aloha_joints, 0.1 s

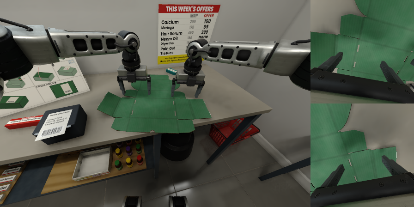R joints 101 27 -104 74 -77 82 -133, 538 -146 50, 1 3 -100, -3 -100 -3, 110. L joints 105 20 -106 74 -73 83 -130, 525 90 75, 1 -1 -100, -2 -100 1, 110. Torso joints 304. Base. Head 0 42. Camera 123 0 364, 74 0 -67, 0 -100 0
[1.837, 0.343, -1.851, 1.284, -1.276, 1.452, -2.276, 1.00, 1.758, 0.477, -1.816, 1.294, -1.350, 1.435, -2.330, 1.00, 0.304, 0.000, 0.000, 0.000, 0.002, 0.735]

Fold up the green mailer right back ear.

[1.774, 0.327, -1.906, 1.303, -1.307, 1.362, -2.253, 1.00, 1.783, 0.654, -1.823, 1.513, -1.362, 1.421, -2.291, 1.00, 0.304, 0.000, 0.000, 0.000, 0.003, 0.735]
